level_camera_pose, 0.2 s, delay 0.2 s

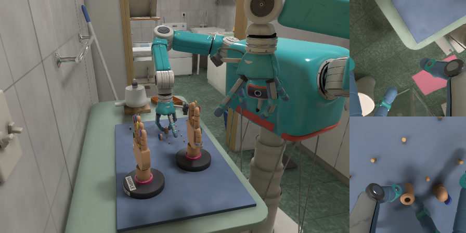R -43 483 951, 0 100 0, -90 0 -44, 12, tips 0 -13 123, 92 0 112, 0 13 123, -94 0 110. L 172 217 514, 1 100 0, -43 0 90, 47, tips 0 30 123, 95 0 110, 0 -30 123, -95 0 110. Base. Camera 526, -1 41 91, 100 1 0
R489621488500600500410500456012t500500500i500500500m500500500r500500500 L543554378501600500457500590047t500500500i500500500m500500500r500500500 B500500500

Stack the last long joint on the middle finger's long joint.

R489606482500600500410500456000t500509496i491500506m500487493r509500507 Li502500498r499500499
